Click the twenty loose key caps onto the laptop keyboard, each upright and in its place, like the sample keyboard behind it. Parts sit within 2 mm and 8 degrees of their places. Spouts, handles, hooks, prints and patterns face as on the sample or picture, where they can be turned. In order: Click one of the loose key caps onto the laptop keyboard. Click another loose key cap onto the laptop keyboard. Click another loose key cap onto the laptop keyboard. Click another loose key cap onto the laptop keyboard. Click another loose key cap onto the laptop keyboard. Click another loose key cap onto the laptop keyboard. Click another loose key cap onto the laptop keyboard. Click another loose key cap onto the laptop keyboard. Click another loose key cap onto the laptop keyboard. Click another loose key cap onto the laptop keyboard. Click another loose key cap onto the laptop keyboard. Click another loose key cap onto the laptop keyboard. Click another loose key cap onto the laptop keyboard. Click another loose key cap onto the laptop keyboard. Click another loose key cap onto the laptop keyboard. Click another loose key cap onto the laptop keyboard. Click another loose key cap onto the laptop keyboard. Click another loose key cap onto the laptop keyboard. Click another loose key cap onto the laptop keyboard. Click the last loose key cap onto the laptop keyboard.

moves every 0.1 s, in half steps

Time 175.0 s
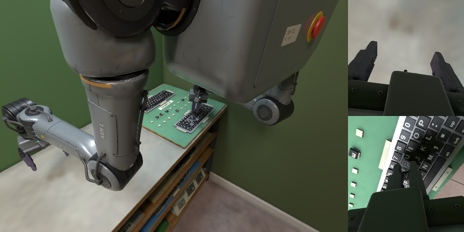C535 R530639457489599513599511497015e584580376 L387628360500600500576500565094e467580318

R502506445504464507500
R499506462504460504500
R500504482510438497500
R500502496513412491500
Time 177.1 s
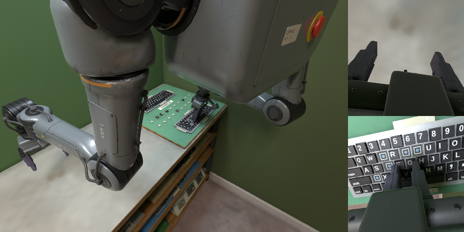C535 R531644450484598512559500581022e591578373 L387628360500600500576500565094e467580318

R502492499499500498500
R503484496497500495500
R500490487493500490500
R497500479488500486500
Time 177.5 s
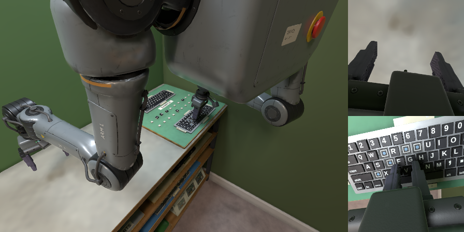C535 R531642449488599509559500581022e589579373 L387628360500600500576500565094e467580318

R497506481487500482500
R497508486487500482500
R498514492492500488500
R500520496496500496500
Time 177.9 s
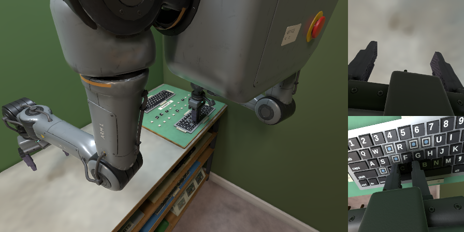C535 R530644446500600500559500580022e586580377 L387628360500600500576500565094e467580318

R502520499
R502520499
hold
hold
R500500500
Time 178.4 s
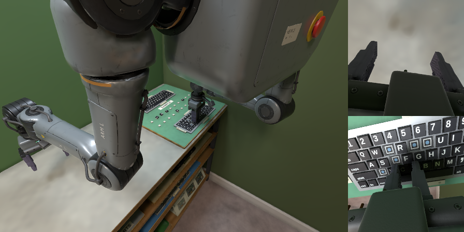C535 R531645446500600500559500581022e586580377 L387628360500600500576500565094e467580318

R496484500
R473476504
R448480508500498500500
R421486512500496500500
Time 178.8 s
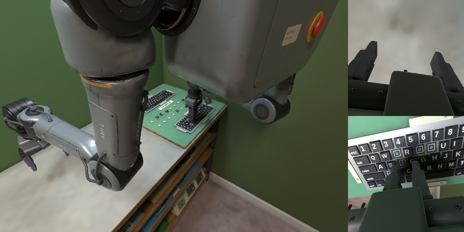C535 R525641446500600499559500581022e582581379 L387628360500600500576500565094e467580318

R402490515
R396492516
R393494515500498500500
R393498515501496502500
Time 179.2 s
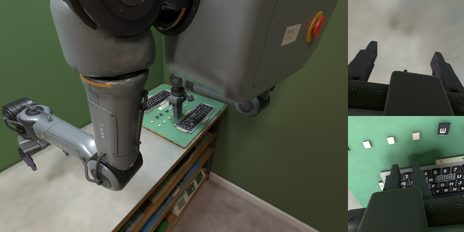C535 R503639449501600500557500582022e571582393 L387628360500600500576500565094e467580318

R395500514
R406502513500498500500
R420504510500498500500
R442508509501498502500
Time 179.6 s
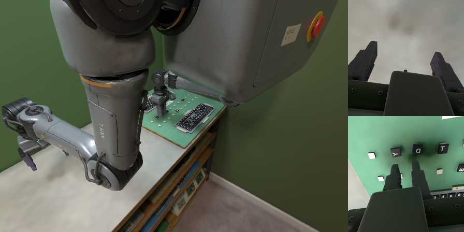C535 R482640452501600500556500583022e557578405 L387628360500600500576500565094e467580318

R464508504
R483504502500498500500
hold
hold
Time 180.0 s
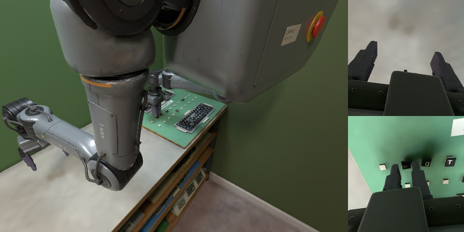C535 R477641453501600500555500584022e553577408 L387628360500600500576500565094e467580318

hold
R502512499
R500522500
R500522500
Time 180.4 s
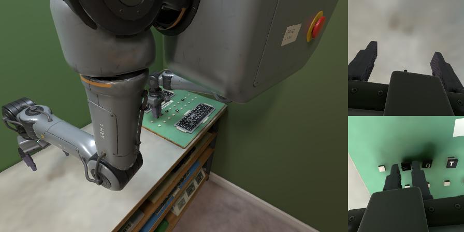C535 R477643453501600500555500584022e553577408 L387628360500600500576500565094e467580318

R500514500
hold
hold
R500500500501502502486
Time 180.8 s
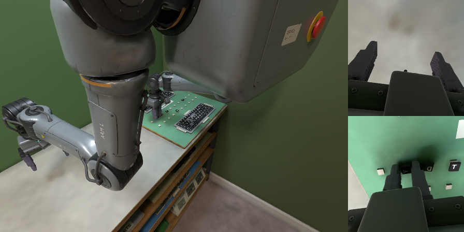C535 R477645453500600500555500584022e554577409 L387628360500600500576500565094e467580318

hold
R500500500500500500500
hold
hold
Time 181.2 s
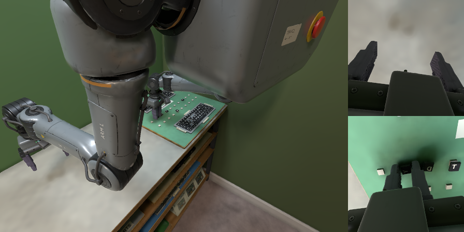C535 R477645453500600500555500583022e554577408 L387628360500600500576500565094e467580318

hold
hold
hold
hold
hold
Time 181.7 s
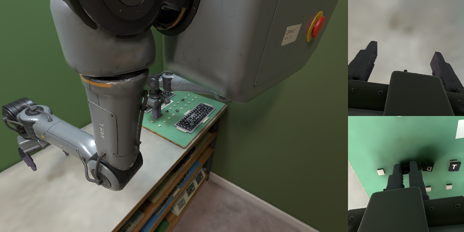C535 R477645453500600500555500583015e554577408 L387628360500600500576500565094e467580318

R503488501500504500500
R507476501500510500500
R526478503498522501500
R549486505500532500500
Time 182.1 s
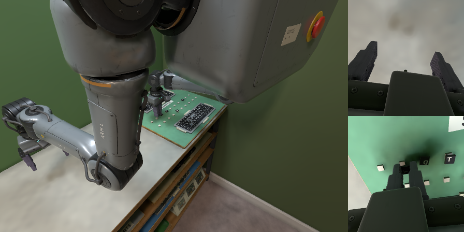C535 R479641453499600500563500578015e555578406 L387628360500600500576500565094e467580318

R578492508499538498500
R597494510499538498500
R601494510500538500500
R601496510500538500500
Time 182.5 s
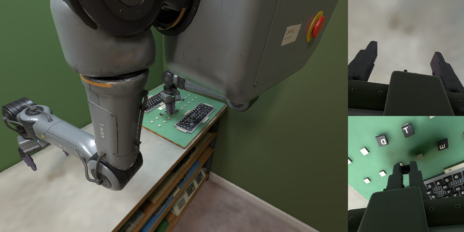C535 R499640455499600500582501557015e567581397 L387628360500600500576500565094e467580319

R602500512500540500500
R599502511501540497500
R592504510501538497500
R578506508500538500500
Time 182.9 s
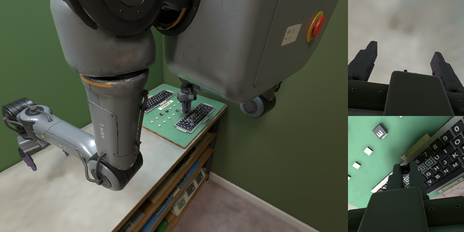C535 R520640458500600500595500530015e577582388 L387628360500600500576500565094e467580318

R555508507500538500500
R533508504500542500500
R517504503500560500500
R504502500500580500500
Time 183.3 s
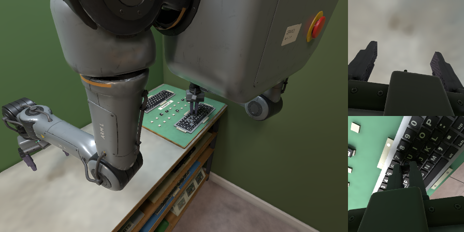C535 R529641459499600500600501494015e580581384 L387628360500600500576500565094e467580318

R500500500499588498500
R500500500499584498500
R500500500500552500500
hold
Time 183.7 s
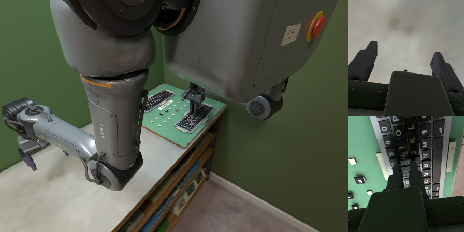C535 R529641459500600500581500441015e581581385 L387628360500600500576500565094e467580318

hold
hold
R498508501
R498518501
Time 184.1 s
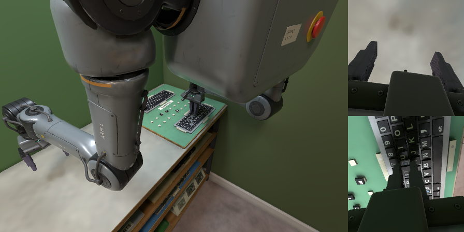C535 R529642459500600500581500441015e580581385 L387628360500600500576500565094e467580318

R500518500
R500510500500500500510
R500504500502500499507
hold
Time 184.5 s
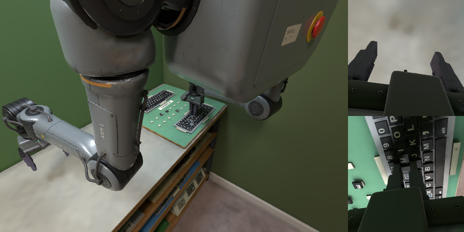C535 R529645459500600500581500441015e580581385 L387628360500600500576500565094e467580318

R500502500500500500500
hold
hold
hold
hold
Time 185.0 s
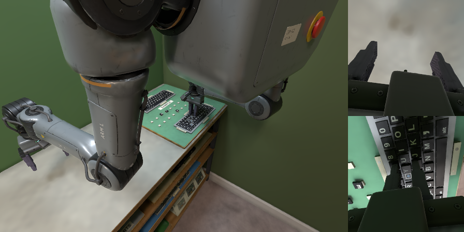C535 R529645459500600500581500441022e580581385 L387628360500600500576500565094e467580318

R499496503
R496492504
R489494510
R484500512
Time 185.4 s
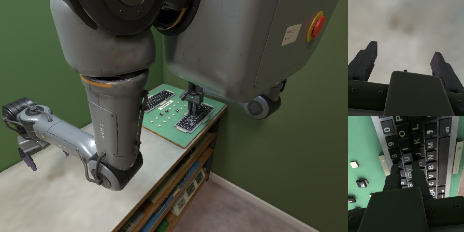C535 R527644460500600500581500441022e579581386 L387628360500600500576500565094e467580318

R487508509
R494516505
R498518501
R498520501
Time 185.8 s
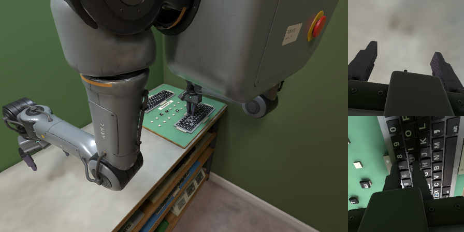C535 R526645461500600500581500441022e578581388 L388628360500600500576500565094e467580318

R500522500
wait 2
R497502499
R494484501500502500500
R476474505
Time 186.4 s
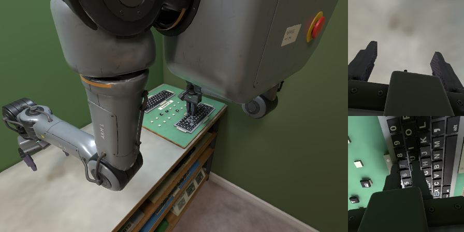C535 R525643461500600500580500440022e578582389 L387628360500600500576500565094e467580318

R456478510500504500500
R433486513500504500500
R417490517500504500500
R411494519500504500500
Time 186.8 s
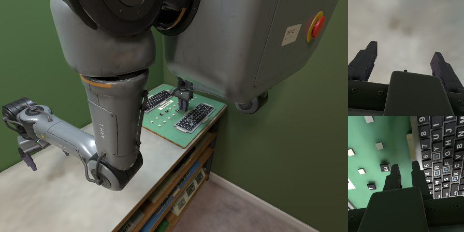C535 R512640464500600500579500438022e571581397 L387628360500600500576500565094e467580318

R413498518500504500500
R422502514501506502500
R433504513
R451506509500504500500
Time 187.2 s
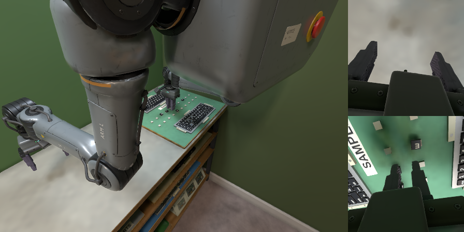C535 R495640467500600500576500435022e559579405 L387628360500600500576500565094e467580318

R468506507500504500500
R486506503
R496502500
R500500500
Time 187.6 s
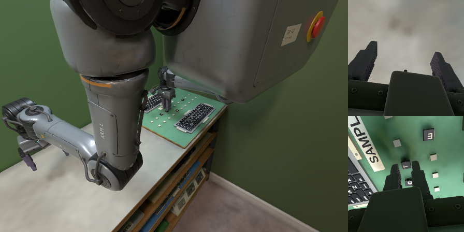C535 R490641468500600500575500434022e555578407 L387628360500600500576500565094e467580318

hold
R500502500
R502512499
R502520499
